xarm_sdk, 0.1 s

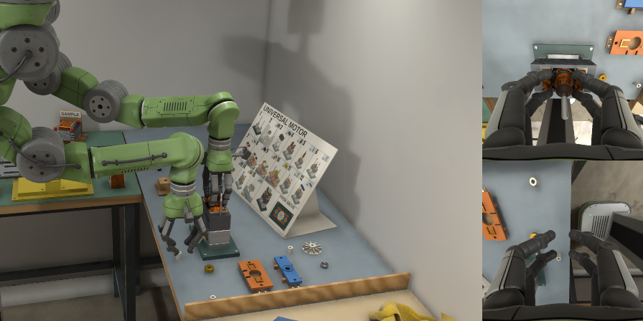R 397 -196 910, 0 0 -100, -100 1 0, 20, tips 18 -18 146, 18 18 147, -18 18 146, -18 -18 146. L 527 -33 944, -1 -1 -100, 0 -100 1, 32, tips 18 23 147, 18 -24 146, -18 -24 146, -18 23 147. Base. Camera 123 -1384 1703, 30 86 -42, 95 -30 7
right.set_servo_cartesian([396.9, -195.9, 909.9, -179.8, -0.2, -90.3])
right.set_gripper_position(132)
right.move_thumb(18.5, -18.0, 146.4)
right.move_index(18.4, 17.6, 146.5)
right.move_middle(-18.4, 17.7, 146.5)
right.move_ring(-18.4, -18.0, 146.4)
left.set_servo_cartesian([526.7, -32.5, 944.5, 179.7, 0.5, -0.2])
left.set_gripper_position(213)
left.move_thumb(18.1, 23.2, 146.7)
left.move_index(18.4, -24.3, 146.4)
left.move_middle(-18.4, -23.9, 146.5)
left.move_ring(-18.4, 23.4, 146.8)
base.move(0.0, 0.0, 0.0)

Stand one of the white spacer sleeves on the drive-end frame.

right.set_servo_cartesian([399.1, -190.8, 907.3, -179.9, -0.2, -94.8])
right.set_gripper_position(136)
right.move_thumb(18.5, -18.0, 146.8)
right.move_index(18.4, 17.4, 145.9)
right.move_middle(-18.4, 17.5, 145.9)
right.move_ring(-18.4, -17.6, 147.0)
left.set_servo_cartesian([526.4, -32.6, 955.8, 179.7, 0.5, -0.2])
left.set_gripper_position(209)
left.move_thumb(18.1, 23.1, 146.7)
left.move_index(18.4, -23.4, 146.4)
left.move_middle(-18.4, -22.9, 146.5)
left.move_ring(-18.4, 23.2, 146.8)
